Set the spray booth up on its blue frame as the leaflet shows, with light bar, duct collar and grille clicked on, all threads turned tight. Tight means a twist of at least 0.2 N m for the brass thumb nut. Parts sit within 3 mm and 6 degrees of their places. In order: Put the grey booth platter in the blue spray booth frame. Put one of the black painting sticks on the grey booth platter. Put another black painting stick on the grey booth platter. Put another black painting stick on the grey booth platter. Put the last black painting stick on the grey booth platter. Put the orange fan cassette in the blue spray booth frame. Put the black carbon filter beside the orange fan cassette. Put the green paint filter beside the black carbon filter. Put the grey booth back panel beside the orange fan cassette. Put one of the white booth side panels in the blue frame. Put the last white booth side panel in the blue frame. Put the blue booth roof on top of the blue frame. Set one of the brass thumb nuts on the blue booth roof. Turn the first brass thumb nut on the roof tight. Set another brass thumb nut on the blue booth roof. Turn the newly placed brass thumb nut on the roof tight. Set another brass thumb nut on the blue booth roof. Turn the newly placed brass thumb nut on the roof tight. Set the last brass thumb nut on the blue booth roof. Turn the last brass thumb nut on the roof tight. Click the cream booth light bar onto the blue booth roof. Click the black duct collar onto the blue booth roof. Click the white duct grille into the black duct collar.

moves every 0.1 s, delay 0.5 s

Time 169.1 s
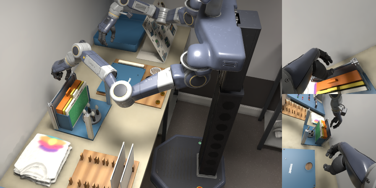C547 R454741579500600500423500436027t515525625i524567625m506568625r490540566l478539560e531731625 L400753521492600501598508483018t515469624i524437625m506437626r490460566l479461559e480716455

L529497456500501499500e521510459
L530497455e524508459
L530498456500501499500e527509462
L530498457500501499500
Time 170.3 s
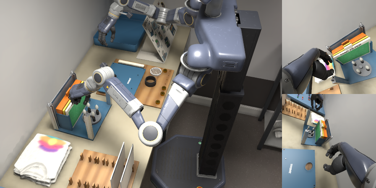C547 R454741579500600500423500436027t515525625i524567625m506568625r490540566l478539560e531731625 L432750473492600502598508480020t515470624i524436625m506435625r490460566l479461559e511729412

L529497457e542503492
L529497457
L530497457500501499500
L530497457
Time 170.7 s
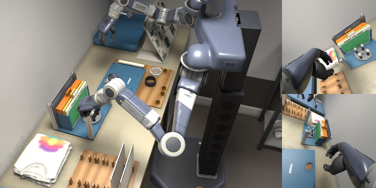C547 R454741579500600500423500436027t515525625i524567625m506568625r490540566l478539560e531731625 L444749453493600501597507479020t515470624i524436625m506435625r490460566l479461559e531732403

L529497457500501499500e530507505
L527496459e519517512
L525497462e508522517
L520502471499501499500e502520516
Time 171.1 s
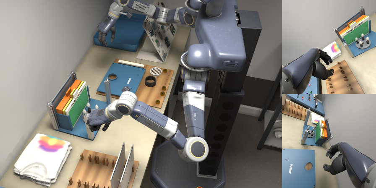C547 R454741579500600500423500436027t515525625i524567625m506568625r490540566l478539560e531731625 L457748434494600502597506476020t515470624i524436625m506435625r490460566l479461559e550734401

L514508480e499517514
L508516490e497519517
L504521497e495521520
L501518500500500500500e495518518
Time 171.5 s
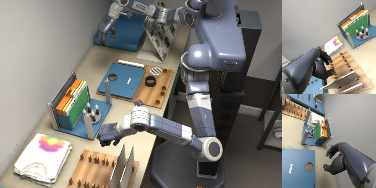C547 R454741579500600500423500436027t515525625i524567625m506568625r490540566l478539560e531731625 L469747415494600502597506475020t515470624i524436625m506435625r490460566l479461559e560741406

L501513501e496512513
L501508501e496508509
L501504500e495506506
hold
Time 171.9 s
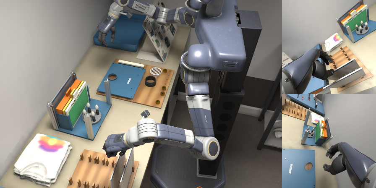C547 R454741579500600500423500436027t515525625i524567625m506568625r490540566l478539560e531731625 L473753410495600501597505475020t515470624i524436625m506435625r490460566l479461559e559750414

L501500500
hold
hold
hold
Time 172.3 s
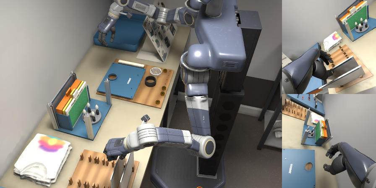C547 R454741579500600500423500436027t515525625i524567625m506568625r490540566l478539560e531731625 L473758410495600502597505475020t515470624i524436625m506435625r490460566l479461559e557754419

hold
hold
L501499501
hold
hold
L501500501
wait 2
L501504501
L501509501e497507510
L501511501e495509513
L501512501e496508512
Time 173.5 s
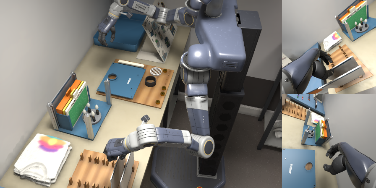C547 R454741579500600500423500436027t515525625i524567625m506568625r490540566l478539560e531731625 L473758410495600501597505475020t515470624i524436625m506435625r490460566l479461559e557754420

L501510500e496507510
L501506500e495505508
L501504500e495504507
L501503500e496503506
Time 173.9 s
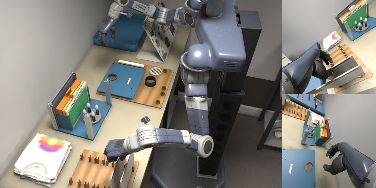C547 R454741579500600500423500436027t515525625i524567625m506568625r490540566l478539560e531731625 L473761410495600502597505475020t515470624i524436625m506435625r490460566l479461559e556757423

Le497502503
hold
hold
hold
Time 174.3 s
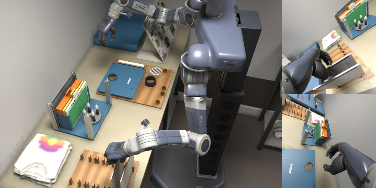C547 R454741579500600500423500436027t515525625i524567625m506568625r490540566l478539560e531731625 L472765410495600501597505475020t515470624i524436625m506435625r490460566l479461559e555760427

Lt500495500i500505500m500505500
hold
Li500505500m500505500
Lt500496500i500505500m500505500
Lt500496500i500505500m500505500
Lt500496500i500505500m500505500
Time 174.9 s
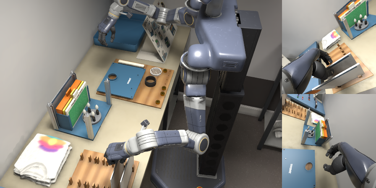C547 R454741579500600500423500436027t515525625i524567625m506568625r490540566l478539560e531731625 L472765410495600501597505475019t515470624i524436625m506436625r490460566l479461559e554760428

Lt500496500i500506500m500506500
Lt500499500i499504500m500503500
Lt501495498i499502498m500502498r500500499
Lt501488496i498503498m499503497r500500497l500500498
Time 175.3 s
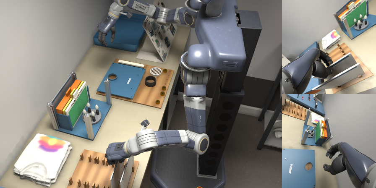C547 R454741579500600500423500436027t515525625i524567625m506568625r490540566l478539560e531731625 L472765410495600501597505475007t515464624i524443626m506443626r490460566l479461559e554760428

Lt502484494i498505497m499505496l501500497
Lt502487495r500500497
Lt502487495i499507497m500507497r500500497l501499498
Lr500500497l500500498
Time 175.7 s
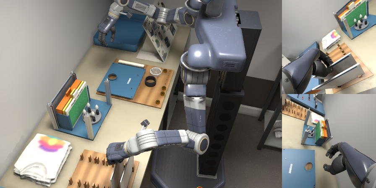C547 R454741579500600500423500436027t515525625i524567625m506568625r490540566l478539560e531731625 L472765410495600501597505475001t515463625i524447626m506447626r490460566l479461559e554760428

Lt501488496r500500497l500500498
Lr500500497l500500498
hold
L501495500t501487495i498506498r500499498l500499498
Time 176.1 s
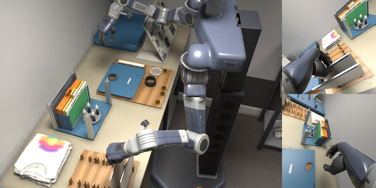C547 R454741579500600500423500436027t515525625i524567625m506568625r490540566l478539560e531731625 L472765410495600501597505475000t515461624i523446625m506446625r490460563l479461556e554760428

L501487500e492498496
L501479501e488496493
L501475501r499499499l500499499
L502471500
